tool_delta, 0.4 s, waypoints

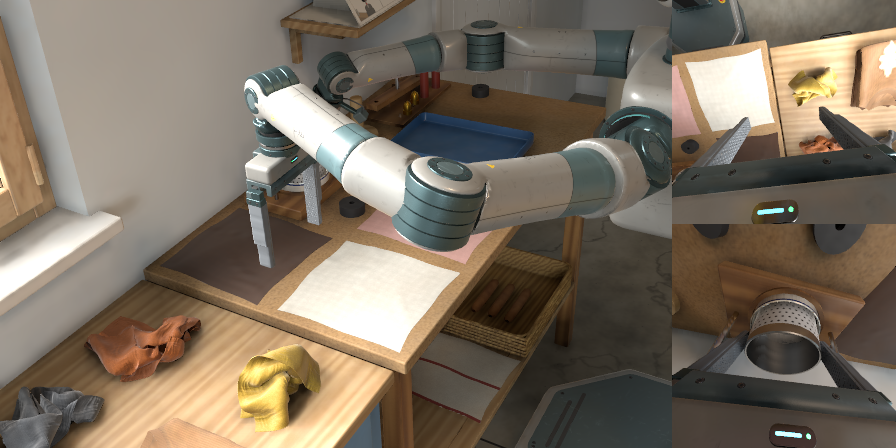R -155 909 1699, -42 88 22, -46 0 -89, 128. L -130 763 1157, 0 100 0, -53 0 -85, 128. Base. Camera 990, -4 54 84, 100 7 0

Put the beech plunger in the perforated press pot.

R502499475 L500500500500500500500 B500500500
